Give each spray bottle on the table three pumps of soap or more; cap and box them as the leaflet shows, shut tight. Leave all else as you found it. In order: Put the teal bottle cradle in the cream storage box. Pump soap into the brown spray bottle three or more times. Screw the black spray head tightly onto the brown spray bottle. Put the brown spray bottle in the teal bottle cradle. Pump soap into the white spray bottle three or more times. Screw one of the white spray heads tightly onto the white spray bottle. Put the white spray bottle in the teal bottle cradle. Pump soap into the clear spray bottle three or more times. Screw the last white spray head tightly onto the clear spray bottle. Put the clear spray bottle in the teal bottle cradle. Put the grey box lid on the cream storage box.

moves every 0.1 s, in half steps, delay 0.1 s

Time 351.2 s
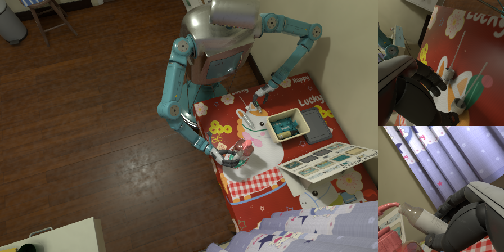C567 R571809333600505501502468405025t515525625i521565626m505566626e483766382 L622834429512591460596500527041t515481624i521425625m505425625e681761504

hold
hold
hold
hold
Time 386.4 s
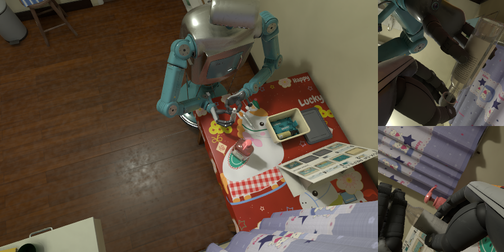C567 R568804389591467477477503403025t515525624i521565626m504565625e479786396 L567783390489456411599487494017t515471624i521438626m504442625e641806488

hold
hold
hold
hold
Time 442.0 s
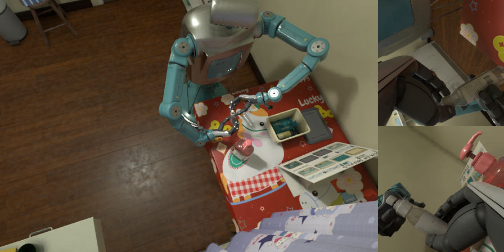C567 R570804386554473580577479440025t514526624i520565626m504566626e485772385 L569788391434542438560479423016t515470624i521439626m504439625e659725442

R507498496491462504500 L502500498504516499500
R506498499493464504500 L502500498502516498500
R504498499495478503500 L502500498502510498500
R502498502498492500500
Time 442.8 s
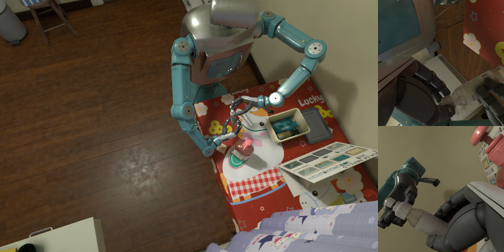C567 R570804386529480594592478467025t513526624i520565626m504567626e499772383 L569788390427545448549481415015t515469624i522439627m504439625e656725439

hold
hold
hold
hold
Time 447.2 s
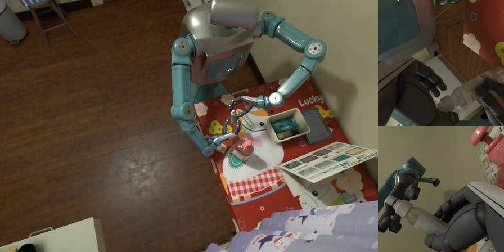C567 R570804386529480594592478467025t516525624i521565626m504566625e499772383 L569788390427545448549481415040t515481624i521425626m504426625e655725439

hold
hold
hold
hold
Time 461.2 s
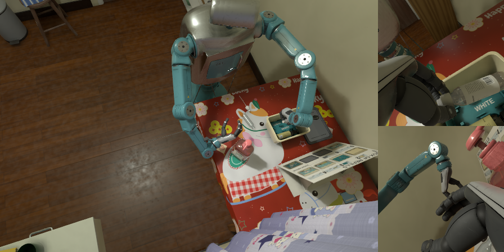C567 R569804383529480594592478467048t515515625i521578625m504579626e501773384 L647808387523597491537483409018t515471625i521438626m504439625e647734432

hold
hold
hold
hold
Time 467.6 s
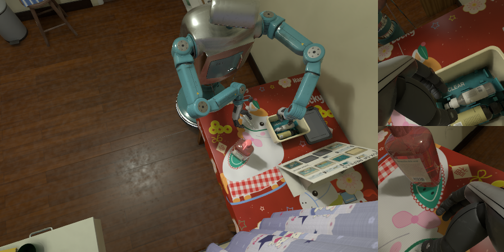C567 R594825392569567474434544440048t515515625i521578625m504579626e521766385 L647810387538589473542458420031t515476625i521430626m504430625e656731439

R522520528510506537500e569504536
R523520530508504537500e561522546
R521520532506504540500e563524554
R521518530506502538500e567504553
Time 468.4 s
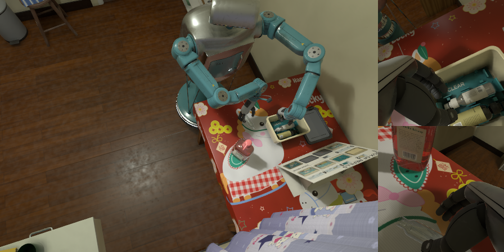C567 R600833402530593479416515448048t515515625i521578625m504579626e545767400 L647810387538589473542458420031t515476625i521430626m504430625e656731439

R502500500
hold
hold
hold
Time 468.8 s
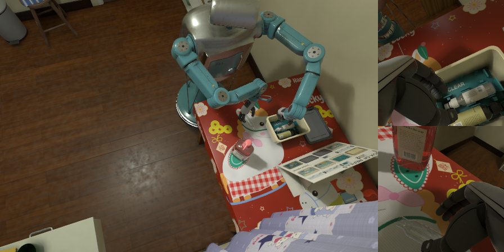C567 R600833402530593479416516448048t515515625i521578625m504579626e544767399 L647810387538589473542458420031t515476625i521430626m504430625e656731439

R506522501497500503500e515494513
R512544499495498505500e532488526
R513546495e532488526
R510536492e522490518
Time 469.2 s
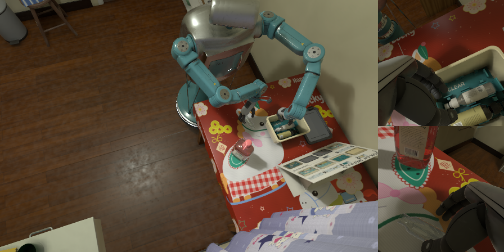C567 R601837402529593477416513447048t515515625i521578625m504579626e548766402 L647810387538589473542458420031t515476625i521430626m504430625e656731439

R505520495e512494510
R502506498
hold
hold
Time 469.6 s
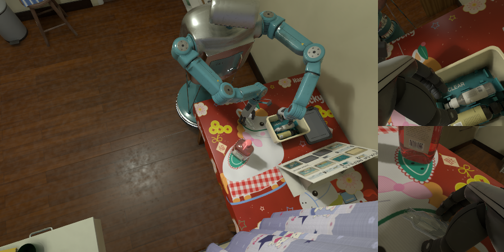C567 R603842401528593477416512447048t515515625i521578625m504578625e551765405 L647810387538589473542458420031t515476625i521430626m504430625e656731439

Rt500507499i500495500m500495500 L499492484494490511500t500505500i500495500m500495500
R500504500500500500500 L495484468491480522500
Rt500507500i500495500 L496482464488476529500
Rt500504500i500495500m500496500 L495484466488476529500m500498500
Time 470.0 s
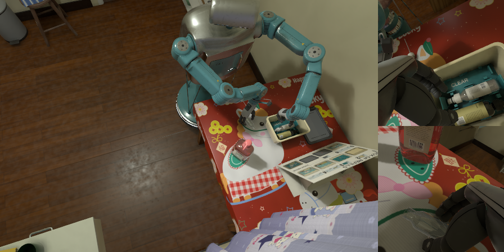C567 R602842401528593477416512447040t515519624i521575625m504575625e551765405 L647808384533590473551459425038t515479625i521427626m504427625e657732439

R502502502t500503500i500495500m500496500 L494484471488474529500
Rt500504500i500495500m500496501 L491484475490476529500
Ri500495500m500496501 L488488480490476531500
Rt500504500i500495500m500496501 L488488484490474531500
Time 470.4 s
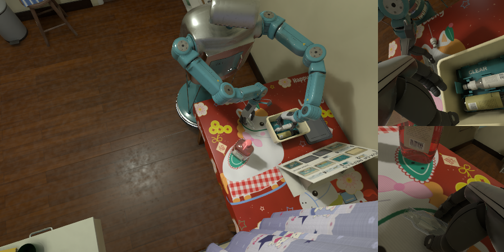C567 R603842401528593477416512447031t516524624i521569625m504570625e551765405 L645805378518594470572466439041t515481624i521425626m504425625e659734441

Rt500499500i500499500m500495500 L487488488492474530500
R500496500m500495500 L484490493494476530500
R500474500t500505499i500496499m500499500 L481492496494476530500
R498446498500498498500t501514497i500491498m500499499e486484474 L481492498496474529500
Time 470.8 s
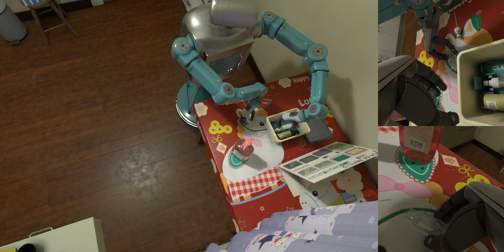C567 R603842401528593477416512447029t515523625i521567626m504566626e551765405 L641803375503594467587481455041t515481625i521425626m504425625e663738444

R490432492500490490500t501517496i500490497m500498498e461486453 L478492503496474529500
R480434482500482482500i500490497m500496498e438492438 L475494505498474529500
R473444477499478476500t501516496i499489497m500495498e423490435 L473494508500474529500
R470454476498476472500t501517495i499488496 L471494508500472529500
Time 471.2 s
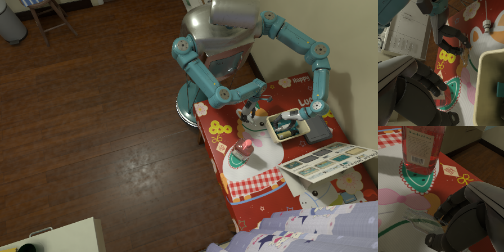C567 R601830400536591479421518441025t515526624i521566625m504567625e543762396 L636801375490593464596500473041t515481625i521425626m504425625e668741450

R470460474498474470500t502518495i499487496m500494498e424458441 L472494510500472529500
R466464475498474470500e423450445 L468494513502472528500
R464464475497476468500e414458453 L466494513504472528500e520510535
R464464475495476468500e412458462 L464494512504472528500
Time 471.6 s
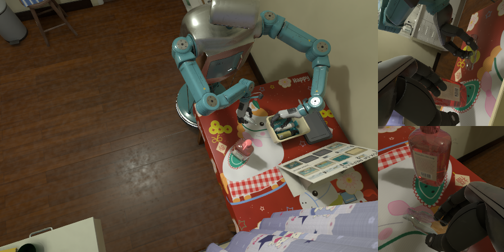C567 R595820395558581486439532428025t515526624i521566625m504566625e527755383 L629799377479590462598520494041t515481625i521425626m504425625e673745458

R462466473493478469500e418444469 L461494510505470525500
R460468474495478468500e419440476 L459494509505470525500
R458468474495480466500e406460483 L456492505507470525500
R457468472493480467500e390484491 L456490503509470523500
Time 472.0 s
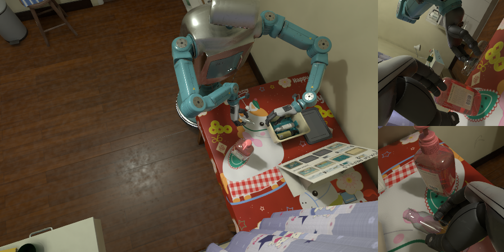C567 R588812390577564495460540418025t515526624i521566625m504566625e509744377 L621798379471587460591538516041t515481625i521425626m504425625e676746465

R455468471491482467500t502515496i500489497m500496499 L453486498509468521500
R452470469489482466500t502514497i500490498 L451486492508466519500
R452474469489484466500 L450484484510466516500
R452476467487486466500t501515496i499488497 L446482477511466514500
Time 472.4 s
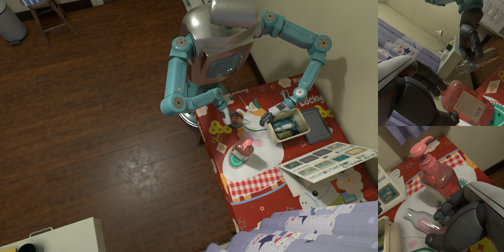C567 R579805384590543503482542411025t515526624i521566625m504567625e485743377 L611795379468585458578549539041t515481625i521425626m504425625e677746466

R453476463482488465500t501517495i499487496m500495498e386534543 L446478467511466514500
R452480457480488465500t502518495 L446476458511464512500
R453484453477490468500 L445472446510464508500
R457490450475494469500i500487496 L447470436511462504500
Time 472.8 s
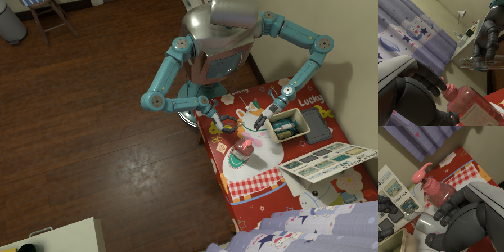C567 R570799377598521508501533406025t515526624i521566626m504566625e462749385 L599791372469585457560552561041t515481625i521425626m504425625e672736456

R462496445471496471500 L447468425511462502500
R469502439468498476500 L451468423511464502500
R480506435465500481500t501513497i500490497m500497499 L466478448506476501500
R492512432464502483500 L488490480
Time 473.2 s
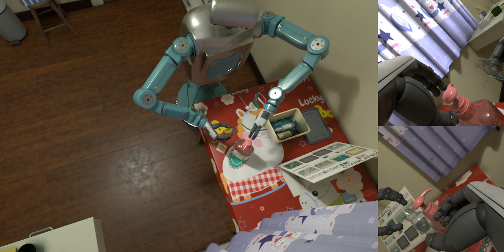C567 R561797365600503509509512401025t515526624i521566626m504566625e454755392 L589785357478588457540548578041t515481625i521425626m504425625e655719440

R501518428461504490500t501515497i499489497m500496499
R510522424460504494500t502517495i499488496e560530475
R520526420461506498500t502519495i499487496m501495498e572530474
R527530418462506502500
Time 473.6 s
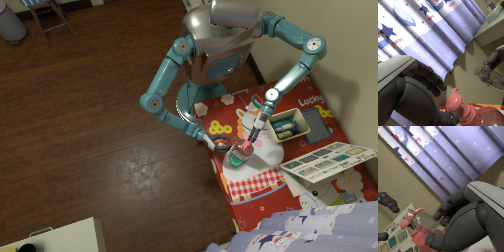C567 R561801350600497508507484402025t515526624i521566626m504566625e463762388 L587784355480588457536547580041t515481625i521425626m504425625e651717438

R533536417462506506500t502518495
R537536423465508510500
R524522450477506507500
R508508482
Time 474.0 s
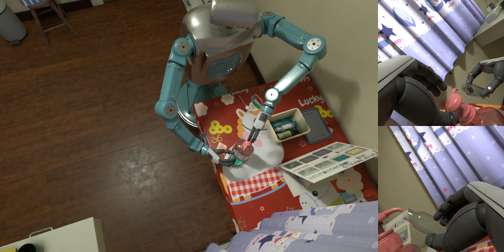C567 R567808333600502505505458409025t515526624i521566626m505566625e481771385 L587784355480588457536547580041t515481625i521425626m504425625e651717438

R499502496
Rt502513497i500490497m500497499
hold
R505500505505502495500 L500508500
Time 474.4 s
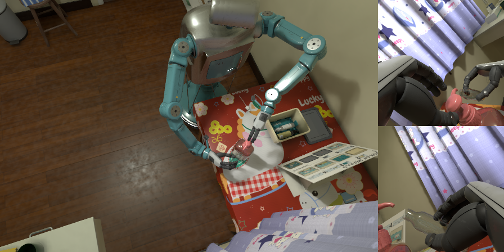C567 R568809330600504503505454411025t515526624i521566626m505566625e484772385 L587784355480588457537547580041t515481625i521425626m504425625e651717438

R511500512515500486500 L498520500
R514500519521498481500 L498522500
R516496519522498479500
R511494514517498484500 L500502500
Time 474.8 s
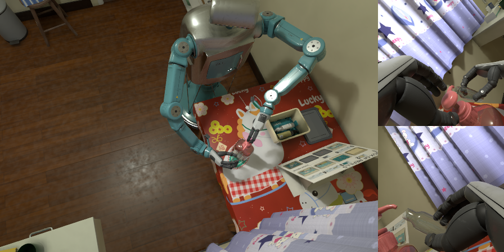C567 R570809332600496504502462407025t515526624i521566625m505567625e485774386 L587787355480588457537547580041t515481625i521425626m504425625e651720437

R506498507
hold
hold
hold
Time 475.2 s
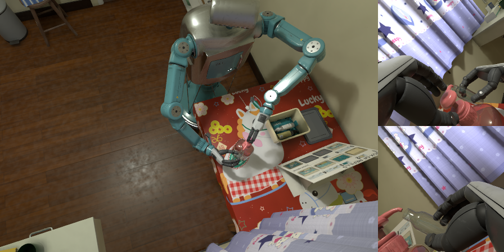C567 R572808334599488504500469405025t515526624i521566625m505567625e486775386 L587787355480588457537547580041t515481625i521425626m504425625e651720437

R500496502 L500504500
L502510500
R500500502 L502520500
R500506502 L500530500e499520494
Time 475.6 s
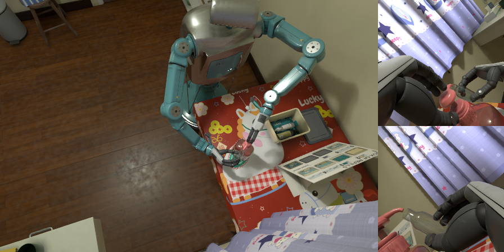C567 R572807335599488504500469405025t515526624i521566625m505567625e485775386 L587788355480588457537547580041t515481625i521425626m504425625e652721437

R500510500 L500534500
R500514498 L500534500
R500514498 L500532500
R500510498 L500530502m500502501
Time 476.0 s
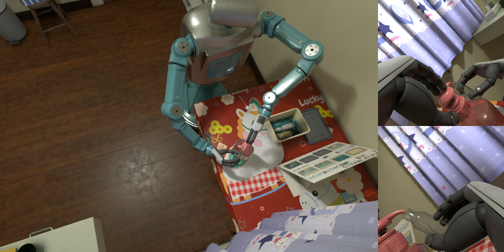C567 R572809335599488504500469405025t515526624i521566625m505567625e486776387 L587792355480587456536549580042t515481625i521425626m504424624e652725437

R500506498
Lm500504502
L500522500i500501500
L500520500i500502499
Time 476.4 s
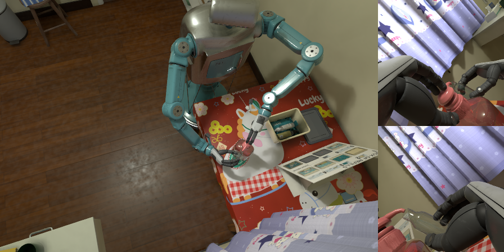C567 R572810335599488504500469405025t515526624i521566625m505567625e487777387 L587793355480587455536549579043t515481624i521424626m504423624e653727437

R502494498 L500510500m499505502
R502488498 L498496498
R500484498 L498486498i500499500m499505501
R500486500 L500482498m500504501
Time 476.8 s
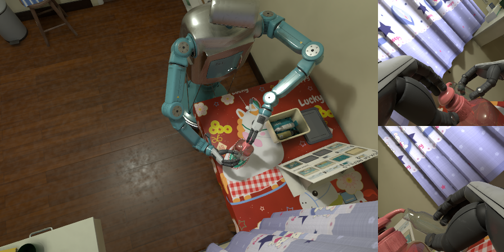C567 R572809335599488504500469405025t515526624i521566625m505567625e486776387 L587791355480587455536549579041t515481624i521426625m504424626e652725437

L500488498m500503500
L500500500
R500504500 L500514500m500501499
R500508500 L500528502m500500499
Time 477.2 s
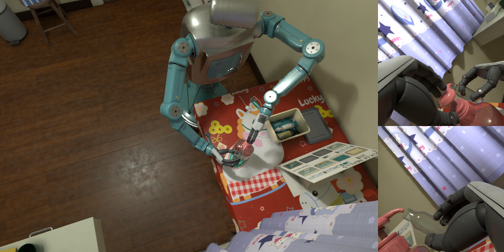C567 R572807335599488504500469405025t515526624i521566625m505567625e485775386 L587788355480588457537547580040t515481625i521425625m504427626e652722437

R502512500 L500536502
R502514498 L500536500m500501500e496520493
R500512498 L500532500e494512493
R500510498 L500530502e499514496
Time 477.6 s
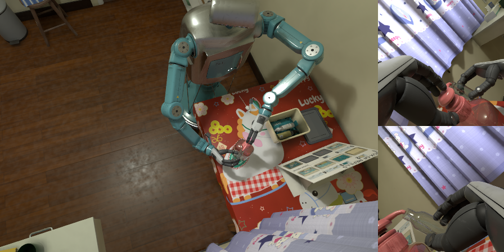C567 R572809335599488504500469405025t515526624i521566625m505567625e486776387 L587792355480587456536549580042t515481625i521425625m504425625e652725437

R500506498
hold
Lm501503502
L500520500m501504502
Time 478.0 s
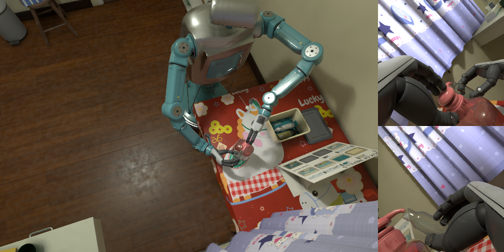C567 R572810335599488504500469405025t515526624i521566625m505567625e487777387 L587793355480587455536549579042t515481625i521425625m504424624e653727437

R502496498 L500510500
R502488498 L498496498
R500484498e494484493 L498486498m500505501
R500488500 L498482498m499504501
